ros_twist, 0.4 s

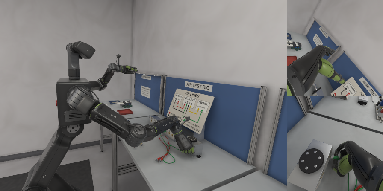R 649 -352 28, 45 21 -87, -3 -97 -25, 0, tips 15 36 105, 20 56 108, 6 45 63, -10 43 57, -22 42 51. L 533 250 515, 93 -33 -18, -35 -93 -9, 96, tips 15 12 123, 21 -106 124, 4 -106 125, -13 -107 122, -28 -104 102. Base. Camera 5 -982 535, 44 88 -18, 90 -44 4

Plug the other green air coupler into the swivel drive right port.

right_twist: {linear: {x: 0.019, y: 0.005, z: 0.006}, angular: {x: 0.00, y: 0.00, z: 0.00}}
right_gripper: {position: 0.000}
right_thumb: {thumb_x: 0.000, thumb_y: 0.000, thumb_z: 0.000}
right_index: {index_x: 0.000, index_y: 0.000, index_z: 0.000}
right_middle: {middle_x: 0.000, middle_y: 0.000, middle_z: 0.000}
right_ring: {ring_x: 0.000, ring_y: 0.000, ring_z: -0.003}
right_little: {little_x: 0.002, little_y: 0.000, little_z: -0.003}
left_twist: {linear: {x: -0.001, y: 0.001, z: 0.000}, angular: {x: 0.00, y: 0.00, z: 0.00}}
left_gripper: {position: 0.096}
left_thumb: {thumb_x: 0.000, thumb_y: 0.000, thumb_z: 0.000}
left_index: {index_x: 0.000, index_y: 0.000, index_z: 0.000}
left_middle: {middle_x: 0.000, middle_y: 0.000, middle_z: 0.000}
left_ring: {ring_x: 0.000, ring_y: 0.000, ring_z: 0.000}
left_little: {little_x: 0.000, little_y: 0.000, little_z: 0.000}
cmd_vel: {linear: {x: -0.001, y: 0.000}, angular: {z: -0.002}}
